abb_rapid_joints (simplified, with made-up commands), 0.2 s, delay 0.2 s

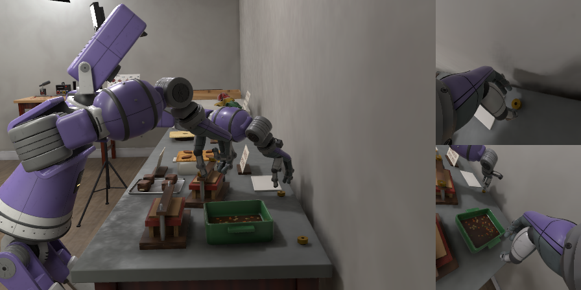R joints 144 79 -99 113 100 -68 3, 468 -291 218, 0 1 -100, 85 52 0, 35, tips 15 22 124, 24 72 125, 6 72 125, -10 40 66. L joints 112 14 -92 54 52 -84 89, 695 142 54, 0 0 -100, -70 -72 0, 46, tips 15 -16 124, 24 -77 125, 6 -77 125, -10 -40 66. Torso joints 433. Base. Camera 486 -1320 490, -1 98 -20, 100 0 -3
T_ROB_R: MoveAbsJ [143.9,79.2,-99.4,112.7,100.2,-67.6,3.3], v10, fine, tool0;
T_ROB_R: g_MoveTo 35.4;
T_ROB_R: Set_thumb [14.6,21.8,124.2];
T_ROB_R: Set_index [23.5,71.9,125.3];
T_ROB_R: Set_middle [5.9,72.4,124.9];
T_ROB_R: Set_ring [-9.8,40.0,65.7];
T_ROB_L: MoveAbsJ [111.9,14.0,-92.4,53.8,52.0,-83.6,89.5], v10, fine, tool0;
T_ROB_L: g_MoveTo 45.9;
T_ROB_L: Set_thumb [15.1,-16.3,124.4];
T_ROB_L: Set_index [24.1,-77.3,125.1];
T_ROB_L: Set_middle [6.4,-77.1,125.1];
T_ROB_L: Set_ring [-9.8,-40.1,66.1];
Set_torso [432.7];
Set_base [0.0,0.0,0.0];

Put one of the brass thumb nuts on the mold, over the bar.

T_ROB_R: MoveAbsJ [143.9,79.1,-99.3,112.6,100.2,-67.7,3.1], v10, fine, tool0;
T_ROB_R: g_MoveTo 35.6;
T_ROB_R: Set_thumb [14.8,21.9,124.2];
T_ROB_R: Set_middle [5.8,72.4,124.8];
T_ROB_R: Set_ring [-9.8,40.0,65.8];
T_ROB_L: MoveAbsJ [110.8,13.7,-92.5,53.2,51.4,-82.6,89.9], v30, fine, tool0;
T_ROB_L: g_MoveTo 46.1;
T_ROB_L: Set_thumb [15.2,-16.1,124.4];
T_ROB_L: Set_ring [-9.9,-40.1,66.2];
